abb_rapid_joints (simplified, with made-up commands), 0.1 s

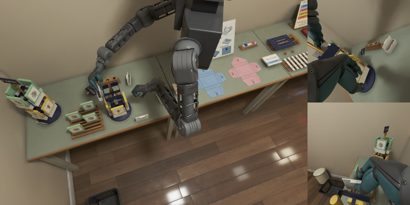R joints 65 -5 -84 59 68 -35 45, 540 269 337, -28 50 -82, 88 48 -1, 5, tips 14 32 124, 24 50 126, 6 53 124, -11 43 55. L joints -22 39 -42 125 -33 -62 57, 314 176 170, 17 18 -97, -98 12 -15, 24, tips 15 -27 124, 24 -66 126, 6 -66 125, -10 -40 66. Torso joints 631. Base. Camera 56 804 1311, 11 -46 -88, -98 -21 -1
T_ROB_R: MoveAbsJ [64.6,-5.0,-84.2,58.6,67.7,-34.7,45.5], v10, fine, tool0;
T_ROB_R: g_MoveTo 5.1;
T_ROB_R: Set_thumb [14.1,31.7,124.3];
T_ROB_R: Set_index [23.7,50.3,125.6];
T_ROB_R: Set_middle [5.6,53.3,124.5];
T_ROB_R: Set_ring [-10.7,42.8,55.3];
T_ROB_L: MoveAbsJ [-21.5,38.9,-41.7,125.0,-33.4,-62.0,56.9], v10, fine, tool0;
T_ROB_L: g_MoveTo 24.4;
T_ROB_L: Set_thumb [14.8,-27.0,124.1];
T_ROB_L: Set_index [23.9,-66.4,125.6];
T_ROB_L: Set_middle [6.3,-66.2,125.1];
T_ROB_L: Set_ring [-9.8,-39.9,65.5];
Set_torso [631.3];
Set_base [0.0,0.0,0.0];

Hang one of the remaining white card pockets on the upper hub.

T_ROB_R: MoveAbsJ [62.9,-4.7,-84.2,59.2,68.5,-33.3,43.1], v150, fine, tool0;
T_ROB_R: g_MoveTo 0.0;
T_ROB_R: Set_thumb [17.1,42.7,121.3];
T_ROB_R: Set_index [22.7,48.3,124.6];
T_ROB_R: Set_middle [5.5,49.4,122.6];
T_ROB_R: Set_ring [-10.8,42.9,55.2];
T_ROB_L: Set_thumb [14.8,-27.1,124.1];
T_ROB_L: Set_index [23.8,-67.0,125.6];
T_ROB_L: Set_middle [6.3,-66.3,125.0];
T_ROB_L: Set_ring [-9.8,-39.9,65.6];
